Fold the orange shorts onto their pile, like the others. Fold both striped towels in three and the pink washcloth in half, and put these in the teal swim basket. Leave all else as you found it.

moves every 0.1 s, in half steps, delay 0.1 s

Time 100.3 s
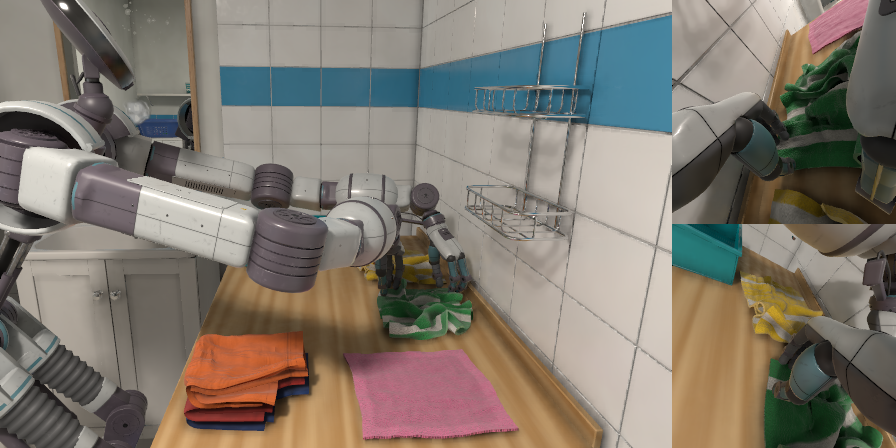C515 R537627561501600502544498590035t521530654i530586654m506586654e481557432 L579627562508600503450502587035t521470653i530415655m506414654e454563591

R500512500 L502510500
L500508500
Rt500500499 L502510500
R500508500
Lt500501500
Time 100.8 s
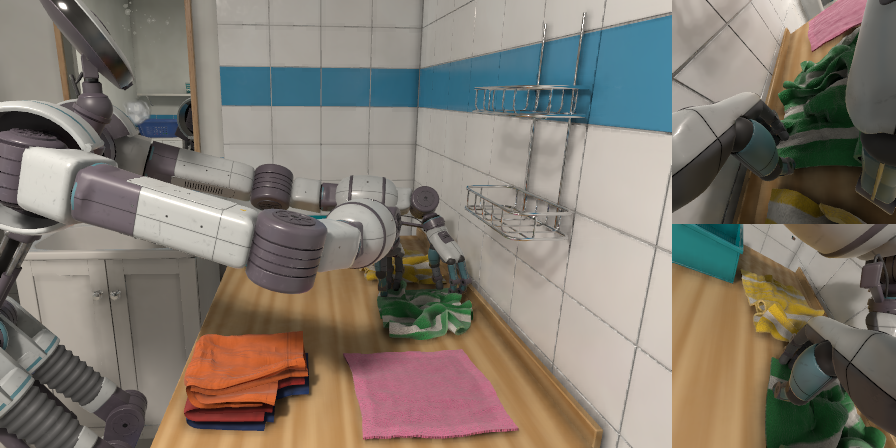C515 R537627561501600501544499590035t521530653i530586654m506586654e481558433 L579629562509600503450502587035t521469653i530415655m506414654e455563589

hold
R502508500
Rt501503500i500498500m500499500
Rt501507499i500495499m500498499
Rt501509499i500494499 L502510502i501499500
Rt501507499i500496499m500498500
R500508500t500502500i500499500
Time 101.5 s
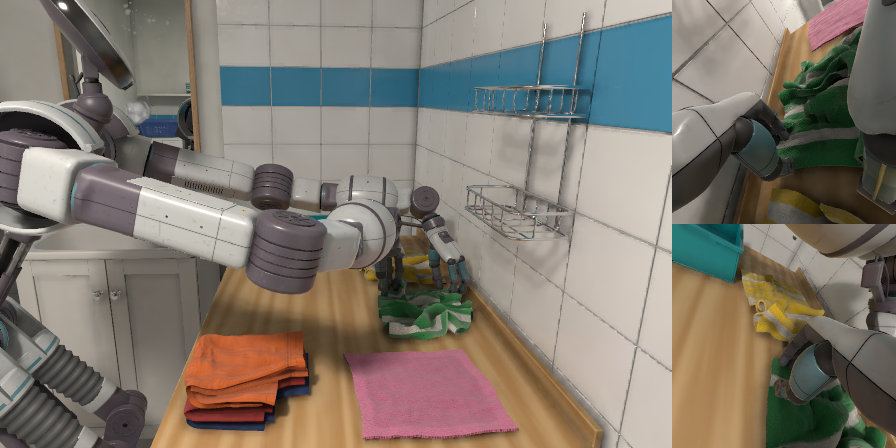C515 R537628561501600501544498590026t521536652i529581654m506584653e481558433 L579629562509600503450502587035t521470653i530415655m506414654e455563589

Rt500499501 L500510500
Rt500498501i500501501 Li500499500
R502508500
Rm500499501
Rt501500500i500499500m500498500 Lt500498500i499500500m500502500
Rt501508498i500494498m500496499 Lt500495500i500504500m500505500
Rt502517496i500488497m500493498
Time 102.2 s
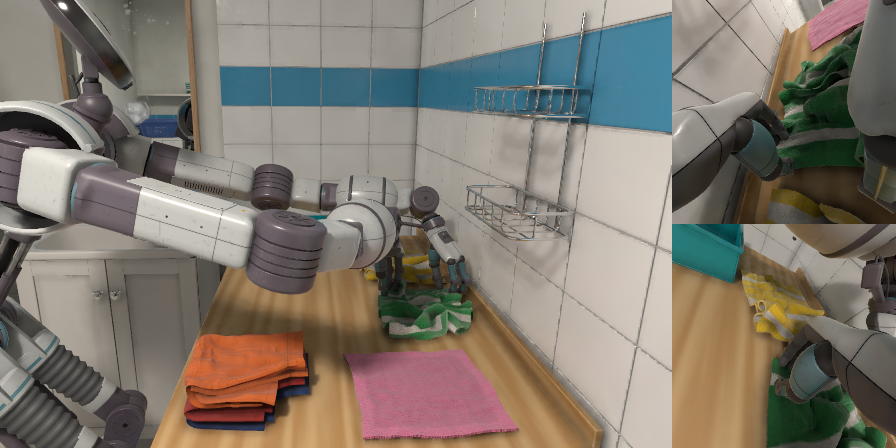C515 R537628561501600502544498590024t521537652i529581654m506582654e481558433 L579629562509600503450502587035t521470653i530415654m506414654e455563589

Rt502522494i500486496m500492498 Lt500495500i500504500m500505500
Ri500489497 Lt500495500i500504500m500505500
R502506500t501511496i500492498m500494499 Lt501495500i500504500m500505500
Rt501511496i500491497 Lt501495500i500505500m500505500
R502508500t501512496i500490497m500495499 Lt501494500i500505500m500505500
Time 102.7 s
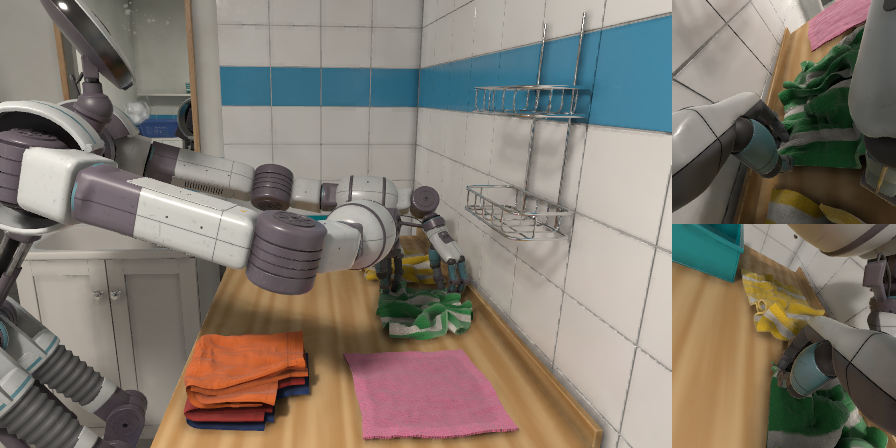C515 R537628561501600502544498590000t523551649i530571652m506573652e481559433 L579629562509600503450502587023t521464654i530420655m506422654e455563589

Rt501512496i500489497m500496499 Lt500494500i500505500m500505500
Rt501513495m500495499 Lt500494500i500505500m500505500
Rt501514495i499488496 Lt500494500i500506500m500505500
Rm500495499 Lt501493500i500506500m500505500
Ri499488496 Lt501493500i500507500m500506500
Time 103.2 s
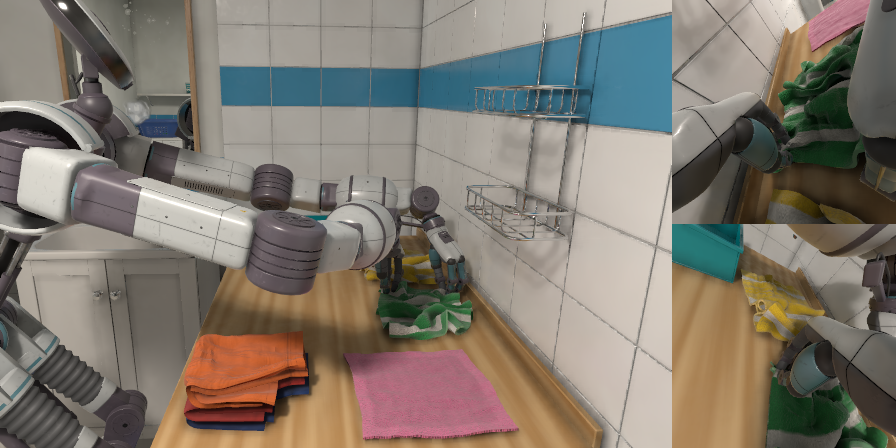C515 R537628561501600502544498590000t523552649i530569653m506570652e481559433 L579629562509600503450502587010t520458654i530426655m506430655e455563589

Rt502515494i500487495m501495498 Lt501492499i500507499m500506499
R502510498m501494498 L502510502t501491499i500508499m500506499
Ri499487495 Lt501491499i500507500m500505500
Ri499487495 Lt502490497i500506498m500502499
Lt503479493i499512495m501507497
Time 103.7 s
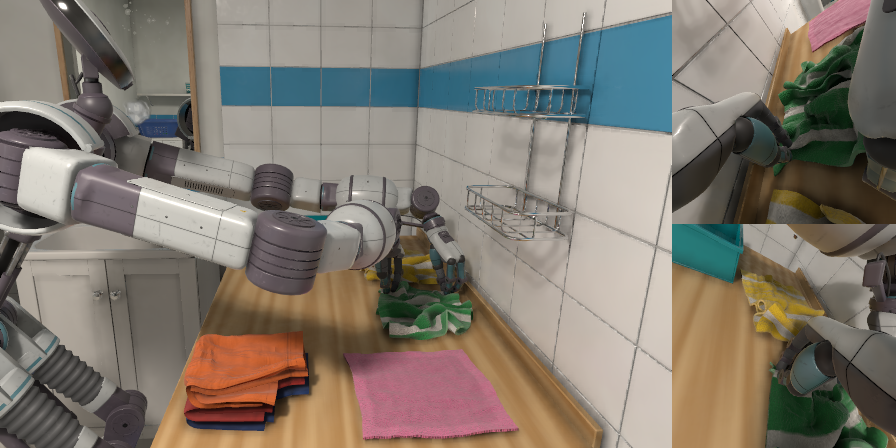C515 R537628561501600502544498590000t522553650i530569653m506569653e481559433 L579629562509600503450502587000t520453655i530433656m506436655e455563589

R502508498t502515494 Lt504470488i499519492m501510494
Ri499487495 L500510502t504468488i499520492m501511495
R500510498
Ri499487495m500494498 Lt504477490
hold
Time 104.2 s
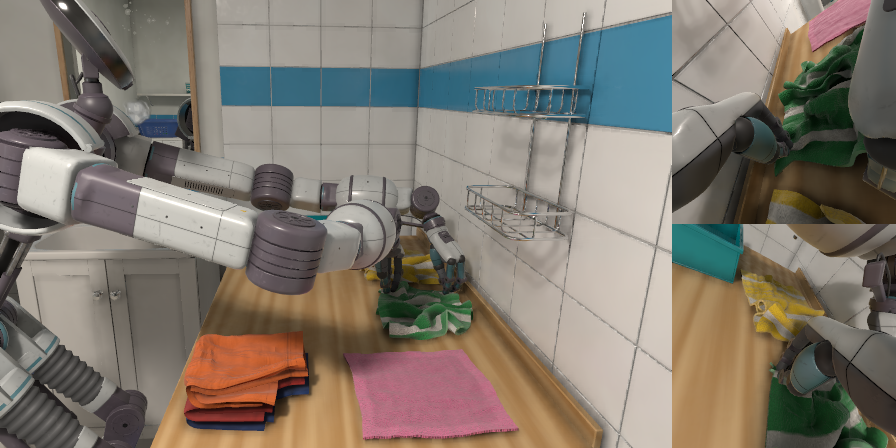C515 R537628561501600502544498590000t522554650i530568653m506569653e481558433 L579629562509600503450502587000t520443652i531436655m506439654e455563589

R502508498 Lm501509495
Rt502515494i500487495
hold
R502510498t503514495
Rm500498499
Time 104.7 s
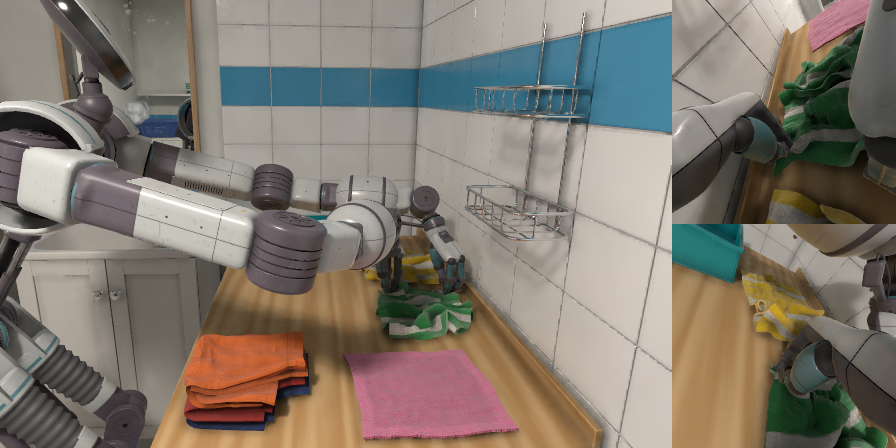C515 R537628561501600502544498590000t521556649i530567653m506564652e481558433 L579629562509600503450502587000t520443652i531435655m506439655e455563589

Rm500497499
R500508500t503514494i499486494
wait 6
R500510500
hold
hold
R500502498e502486496 L500504502
R496494496500502500500 L498494502
R494484494 L498484502
R490476494 L496476500
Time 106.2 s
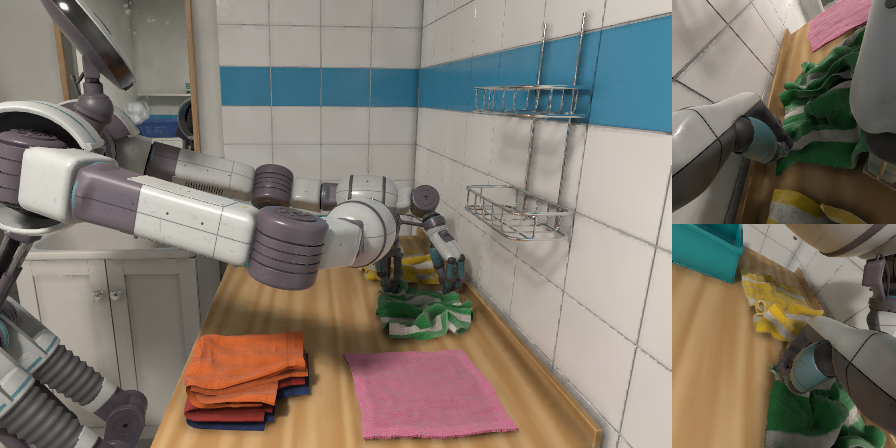C515 R536627560501600502544498590000t521557649i530567654m506563652e481556432 L579628562508600503450501587000t520443652i532435655m506439655e454563590

R488466491500502500500 L496466496
R486464489 L492462498
R484460489 L492460496
R483458487500502502500 L492460496
R481456487500502500500 L490458496498500500500t501505501i498501500m500497500
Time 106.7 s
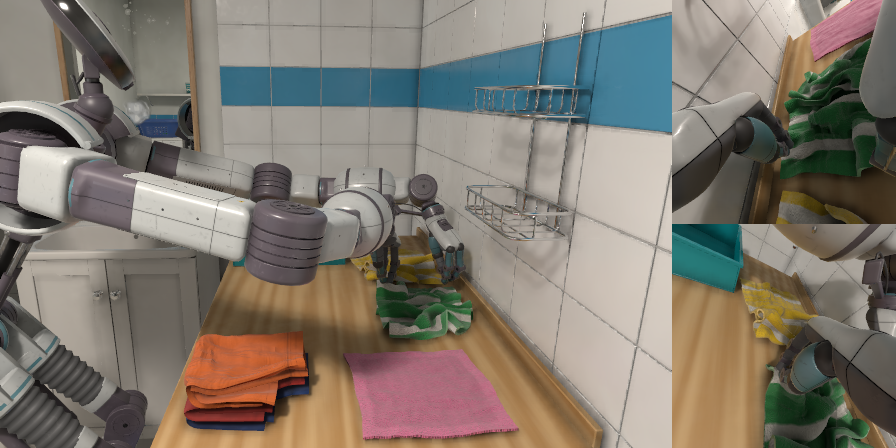C515 R533618558501600502545498589000t521557649i530567654m506563652e481553428 L577619561509600503450502587000t520443652i532435655m506439655e453563595

R479454483502502500500 L488454493
R475456483502502500500i499485494 L484454489498500500500
R475456481502502500500t500491504i499502501m500503503 L484454489498500500500i499502499
R485470487t500494504i499498501m500501503 L490472494t502500500i500502499
L496490496i500501499
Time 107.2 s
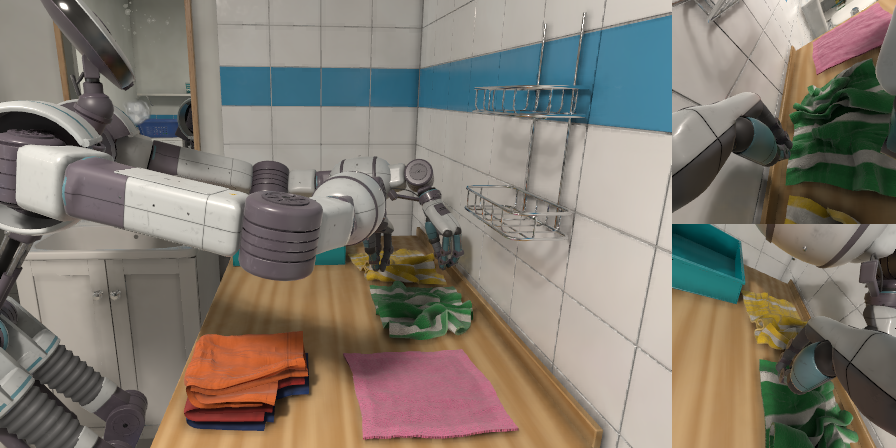C515 R527607554502600503547496588000t521553651i530568654m506565653e480548421 L574608559509600502450503587000t519448653i530435655m506436655e451562601

R500502500t501501500i500497499m500499500 Lt502500500
R502504500500500500500t502514495i500490496m500495497
Rt503521492i499486494m501493496 Lt502500500i500501500
Rt502513496i499491497m500496498
Rt501504499i500496499m500499500
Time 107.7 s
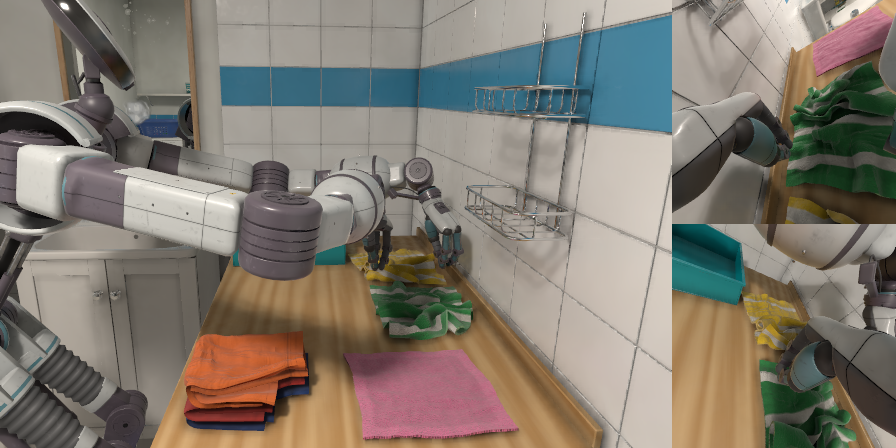C515 R527607554502600503547496588000t521554652i530565654m506562653e480547420 L574607559509600502450503587000t519447653i530434655m506435655e451562602

Rt501499500i501499500m500501501 Lt501501499
Lm500501499
Lt501500499i500501499
Lt502498499i500502499
R502502502t500495500i500504500m500506500 L502502500t501503501i500495501m500495501
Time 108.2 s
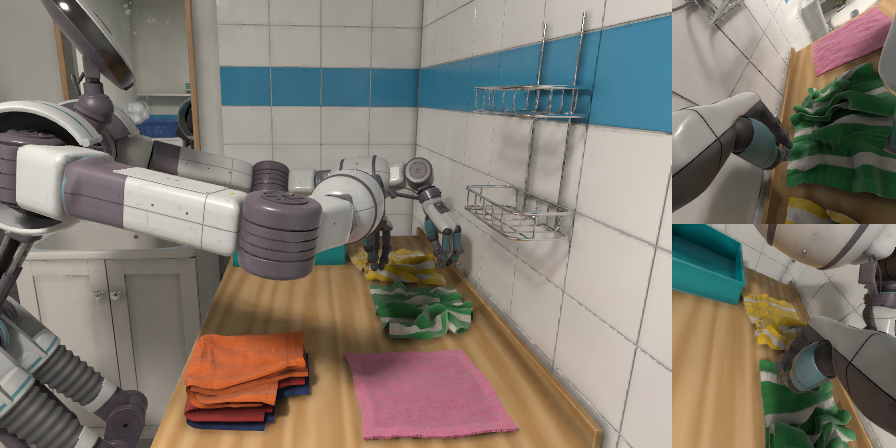C515 R527607554502600503547496588000t521551653i531566655m506563654e480547419 L574607559509600502450503587000t519449652i530435655m506436654e451562602

R506504504t500481501i501515501m500514501 L504504502t501518502i501484502m499484502
R508508506t501475501i501526501m500527501 L508506502t501528501i502470502m500473501
R510510508t500474500i499519500m500520500 L508510502500502500500t501527500i500475499m500479500
R510510508500498500500i499516499m500514499 L510512500i499484498m500487499
R512512509t500493500i499507499m500509500 L510512502500502500500m500492499
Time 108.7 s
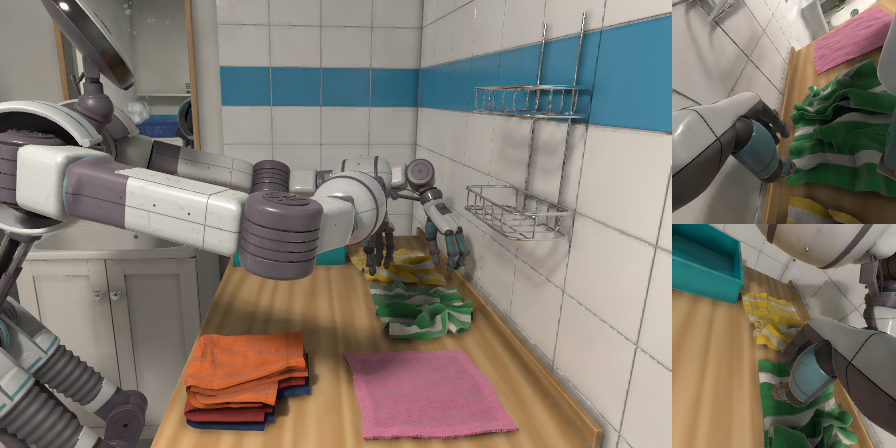C515 R529608555502600503547496588045t521524653i531590655m506588654e480548421 L576609559509600502451503587047t521476653i531407656m506410655e452562600

R514514509 L510512502498502502500t500502500i499498500
R512516511 L510514504i499501500
R512516509500498500500 L510516502500502500500
R510518506 L508516502500502500500
R506518506 L506518502500504500500
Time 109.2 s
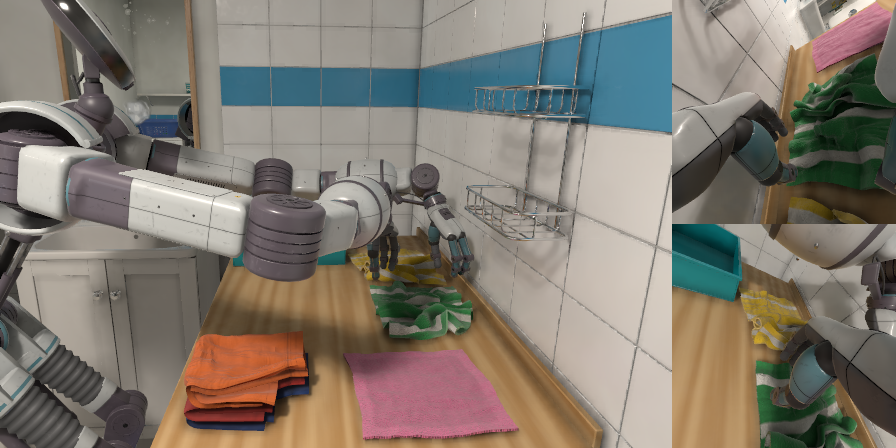C515 R532612557502600503546496589055t521520653i530595655m506596655e481549424 L578612560508600500452503588056t521480653i530404655m506404654e454560595

R504520506 L504518500
R504520504498498500500 L504520500
R504522504 L502522500
R504520504 L502522500
R502522502 L502522500500502500500
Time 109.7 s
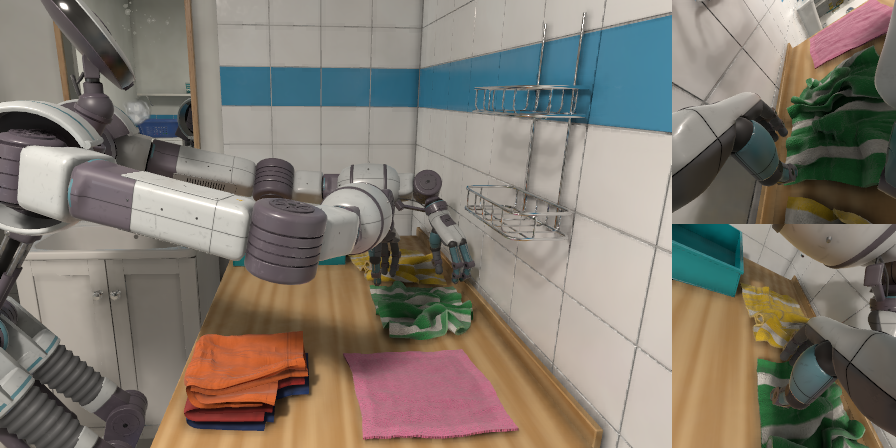C515 R533617559501600502545497589055t521520653i530595655m506596655e481552427 L579617560508600500454504589056t521480653i530405655m506404654e455559590

R502520502 L502520500
R502520502498498500500 L500518498
R502520502 L500518500
R500518502 L502516502
R500516502 L502514502
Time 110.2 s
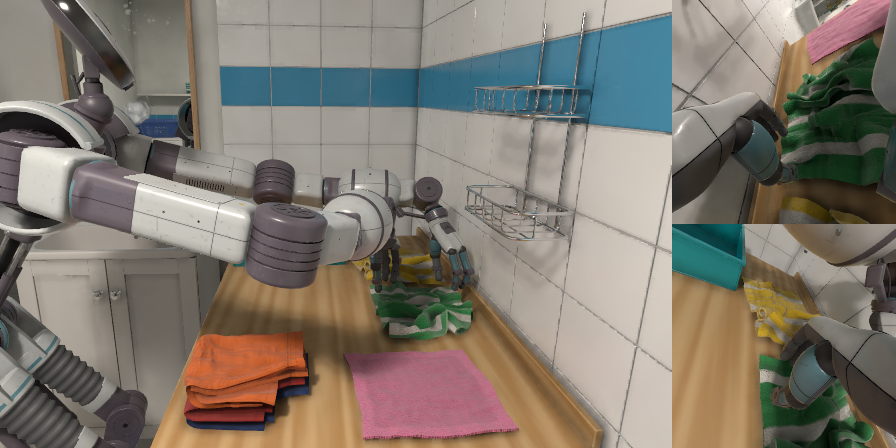C515 R533622559501600502544498590055t521520653i530595655m506596655e481554429 L579622560508600500454504589056t521480653i530405655m506404654e456560588

R500512500 L500512500500502500500
L500508498
hold
L500500500
R500500500
